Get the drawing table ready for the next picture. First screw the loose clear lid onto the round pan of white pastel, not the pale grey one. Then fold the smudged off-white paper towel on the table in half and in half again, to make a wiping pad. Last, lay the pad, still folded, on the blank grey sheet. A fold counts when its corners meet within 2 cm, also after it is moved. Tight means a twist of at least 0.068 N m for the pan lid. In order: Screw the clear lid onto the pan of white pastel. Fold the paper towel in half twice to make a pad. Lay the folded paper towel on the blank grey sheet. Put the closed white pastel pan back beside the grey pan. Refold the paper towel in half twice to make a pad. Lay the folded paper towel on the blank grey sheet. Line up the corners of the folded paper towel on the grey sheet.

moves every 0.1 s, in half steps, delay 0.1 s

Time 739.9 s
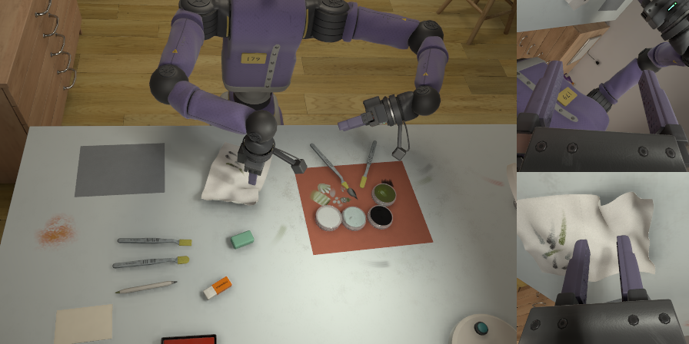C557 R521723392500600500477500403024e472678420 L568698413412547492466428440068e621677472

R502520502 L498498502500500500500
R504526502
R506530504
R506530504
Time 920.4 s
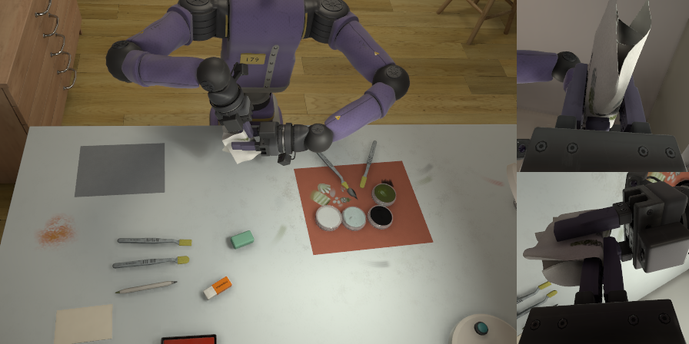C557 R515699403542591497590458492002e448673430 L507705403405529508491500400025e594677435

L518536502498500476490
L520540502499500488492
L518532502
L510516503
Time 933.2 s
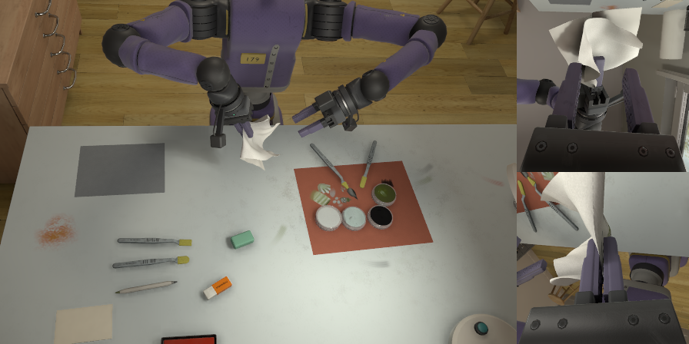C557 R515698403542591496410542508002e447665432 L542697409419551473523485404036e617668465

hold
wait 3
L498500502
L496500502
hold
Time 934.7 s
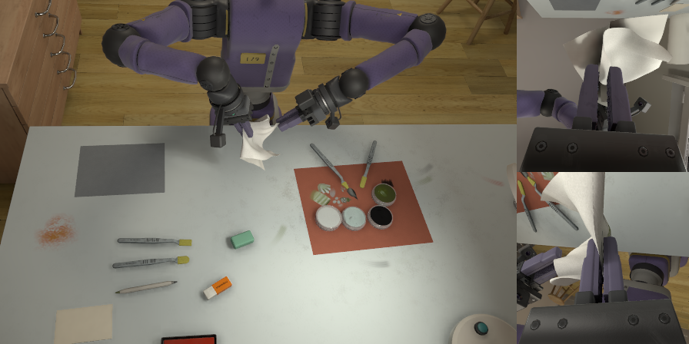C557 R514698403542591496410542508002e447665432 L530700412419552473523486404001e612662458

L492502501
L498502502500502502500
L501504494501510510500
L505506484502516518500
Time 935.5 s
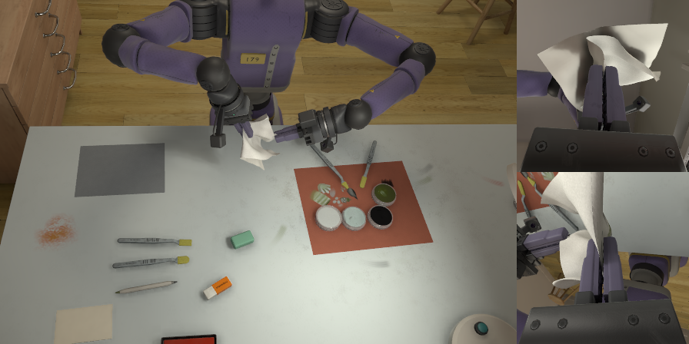C557 R515698403542591496410542508002e447665432 L530704406405531492507493400001e612682452

L491516485503516530500
L491514489502510528500
L494508496502504518500
hold
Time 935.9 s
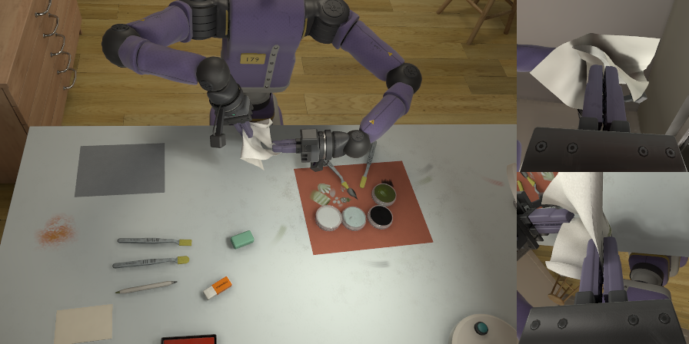C557 R515698403542591496410542508002e447665432 L529707403401512500499497400001e608691448

hold
hold
L501494512495490486500
L504488522490478473500
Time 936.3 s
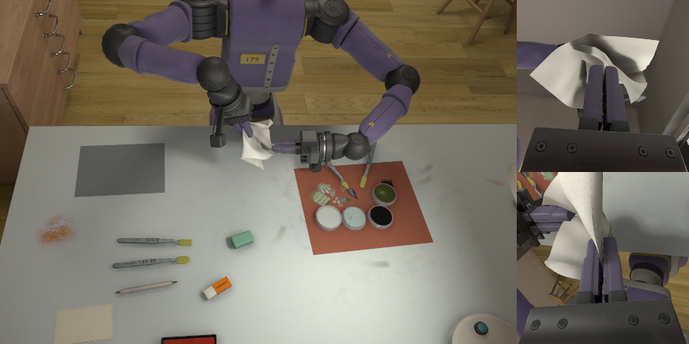C557 R515698403542591496410542508002e447665432 L529707403401516497502495400001e609690450

L504486526491474469500
L502486524492474471519
L503488516494478479500
L507490509495484488533
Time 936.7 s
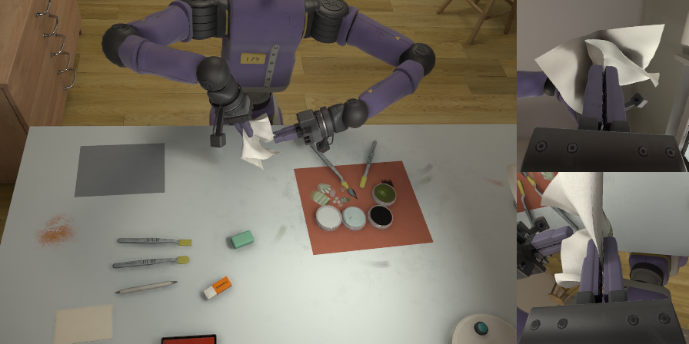C557 R515698403542591496410542508002e447665432 L530704408409535477520487403006e614678456

L523484508501492486500
L541474510504496480534
L545470512504496480500
L541472512506498482512
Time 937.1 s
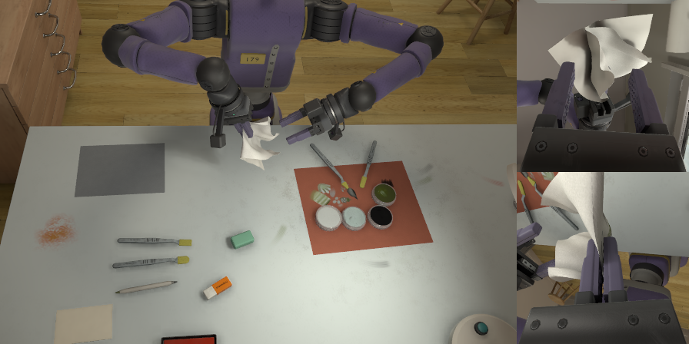C557 R515698403542591496410542508002e447665432 L538699410416546472523485404054e617670463

L527476510503500488500
L513484507501500494500
L504492504
L500496502502500498500
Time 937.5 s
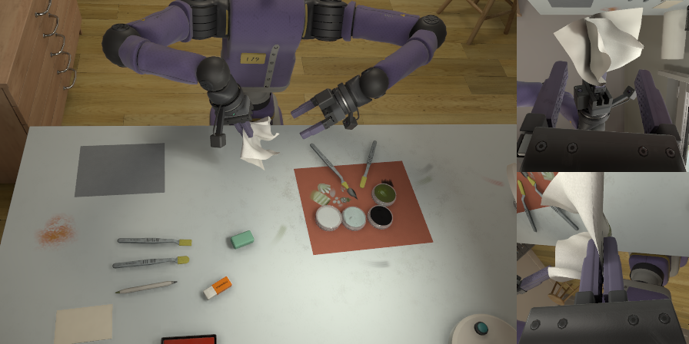C557 R515698403542591496410542508002e447665432 L542696411419551473523485404060e618669466

hold
hold
L484486501510496525494
L468472497524488546492
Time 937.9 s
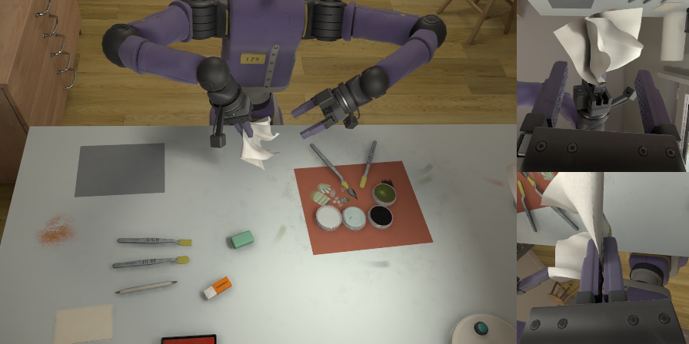C557 R515698403542591496410542508002e447665432 L540695410415546474525491404058e618669465

L460470493537480531500
L455476492546478506500e469444461
L449488492543478496500
L445500491534480497496
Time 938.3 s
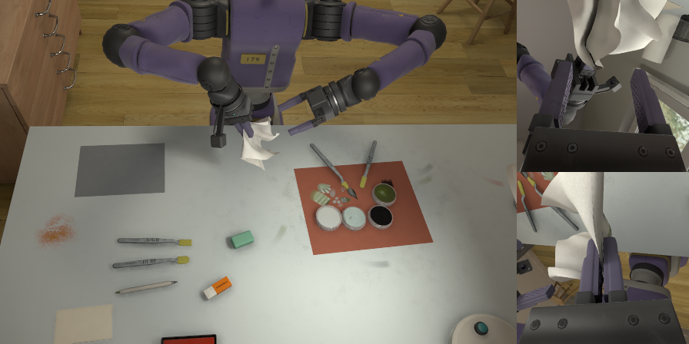C557 R515698403542591496410542508002e447665432 L530690408415545473540524412052e612661458

L445510489522488500500
L449514492514492503478
L466510501520488506500
L483502511529484511473e481482490
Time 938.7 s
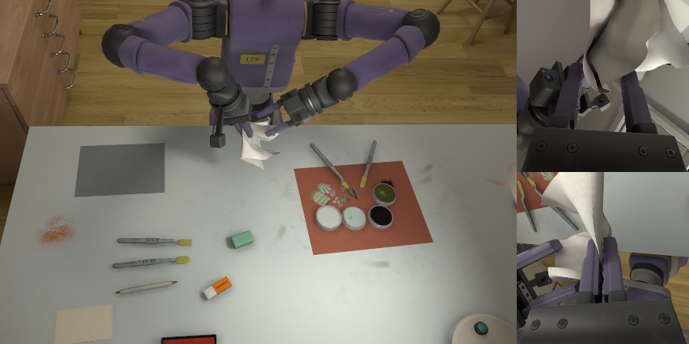C557 R514698403542591496410542508002e447665432 L520693406416548473548539421026e603654451

L493498515529484511500
L497500514520488506500
L499500508494504497500
L500500502465520489500
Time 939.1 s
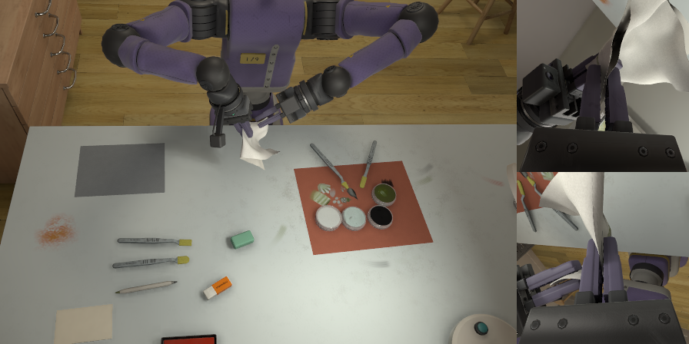C557 R514698403542591496410542508002e447665432 L519693408416547473551549429004e602651451

L502498500443532481500
L502498500430540478500
L500500498424542475500
L500498498426542476500
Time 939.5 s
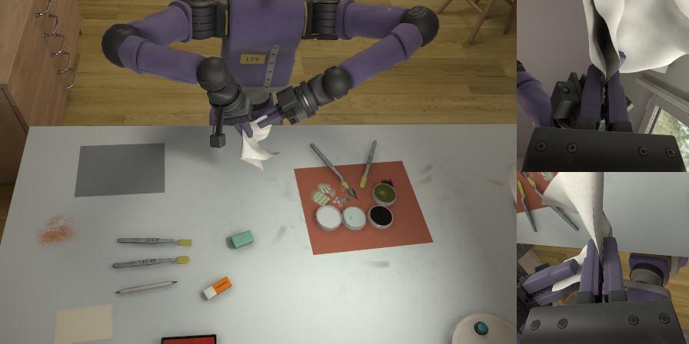C557 R515698403542591496410542508002e447665432 L519693407416547473530499405004e603654451

L502498498436536478500
L502500498447530483500
L502500500469518491500
hold
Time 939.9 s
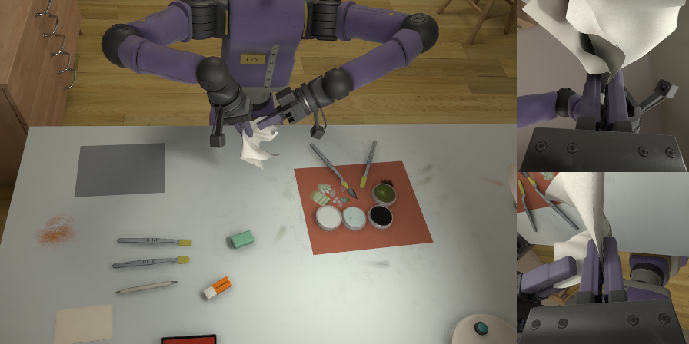C557 R515698403542591496410542508002e447665432 L519693406416547474506460409004e605657450

L500498504
hold
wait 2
L504504498504498502504
L508510495507496507500
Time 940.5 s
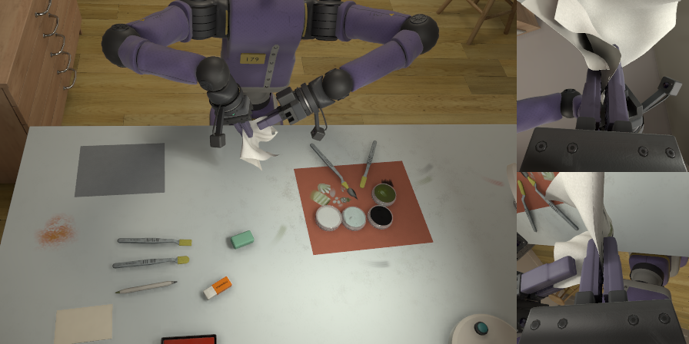C557 R514698403542591496410542508002e447665432 L519693406416547473506460409004e605658450

L509516493515492511500
L508518495523488516500
L510520497525486516500
L512522497521490514497
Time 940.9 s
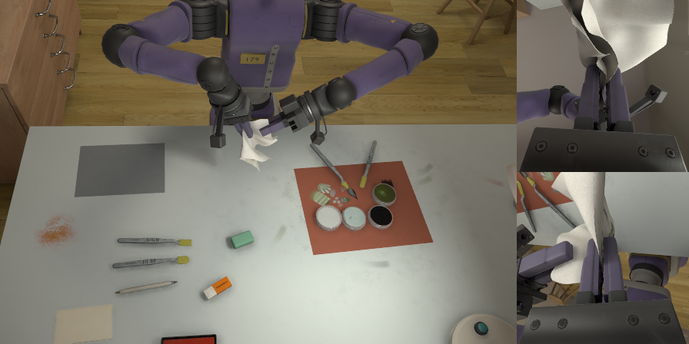C557 R515698403542591496410542508002e447665432 L521696404413542473516473405007e607664449

L512522497
L510522495498500500500
L511524489488504495505
L513526487485506493500
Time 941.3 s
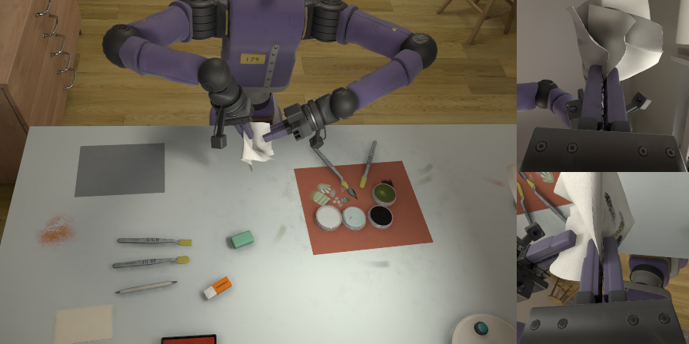C557 R515699403541591495409541508002e447665432 L523701403411539474519479404002e609671449

L515528485485504493500
L515526483485502493500
L515520489491500493500
hold
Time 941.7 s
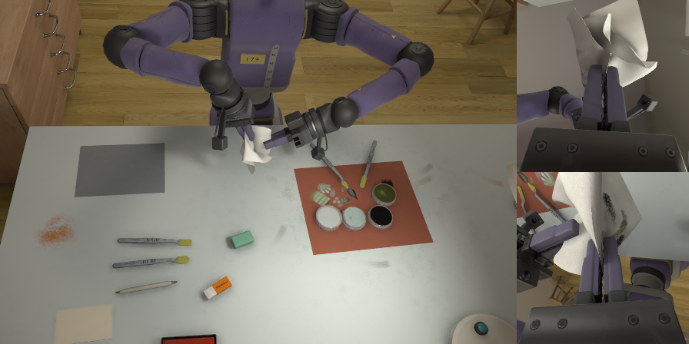C557 R516700402541591494409542508002e447665432 L524704401411537475513468406002e609675448

hold
hold
hold
hold
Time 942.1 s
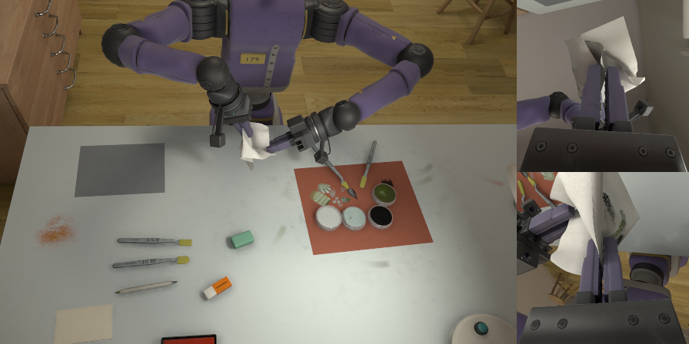C557 R514698403542591496410542508002e446665432 L526706400412539474514467406005e609675449

L502496504502498500518
L507494509508496501536
L525486518514492497500
L546478528519490494527
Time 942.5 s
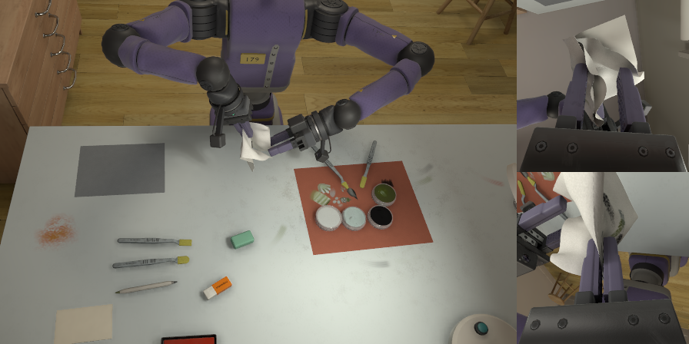C557 R514698403542591496410542508002e447665432 L527705401413540473516471405040e611672451

L561476535523488490500
L567476534523488486513
L558482527515492483500
L543488518508496483500
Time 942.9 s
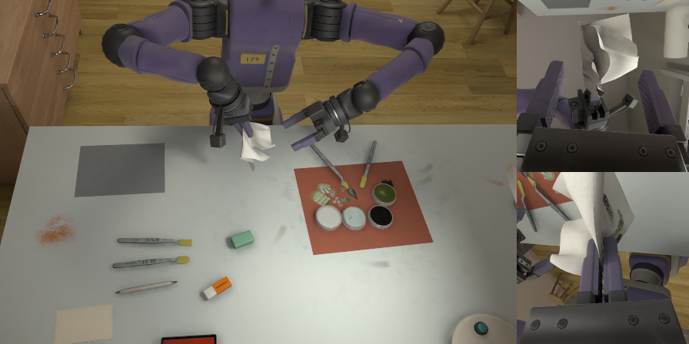C557 R515698403542591496410542508002e447665432 L541700408419552473523485404068e617667464

L523494508
hold
L500498502500500498500
hold
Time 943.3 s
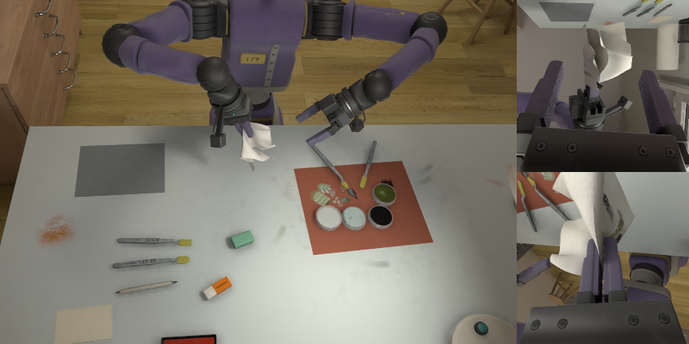C557 R515698403542591496410542508002e447665432 L545699409422557473523486404068e617666466

hold
L486492505494504522482
L472484504490508545468
L462480499487510555500
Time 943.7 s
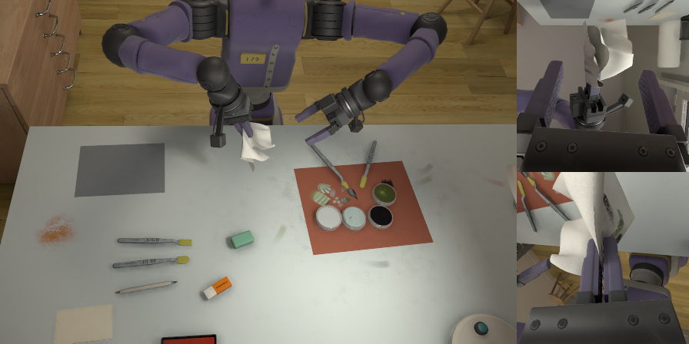C557 R515698403542591496410542508002e447665432 L543698409416547474522486404064e618671466

L454478494485508555474
L447484489487506553500
L439490489490506547492
L439494489493504532500
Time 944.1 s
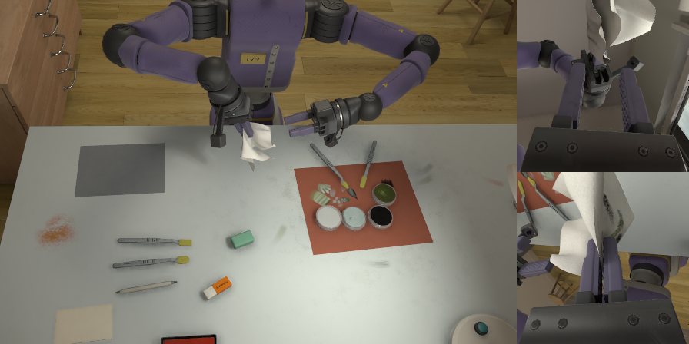C557 R515698403542591496410542508002e447665432 L532694407403508477522486403024e615685458

L445496489497500514478
L464496495498500504500
L484498501
hold
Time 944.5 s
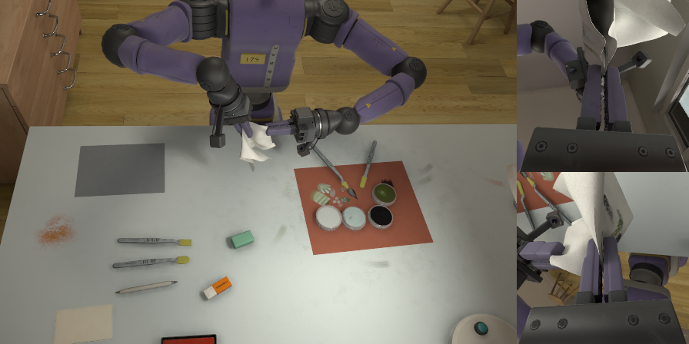C557 R514698403542591496410542508002e446665432 L523694405403498477523485404002e611689452

L497498506500498498500
L497492508502492482500
L499486512503484466500
L499482512505480462500
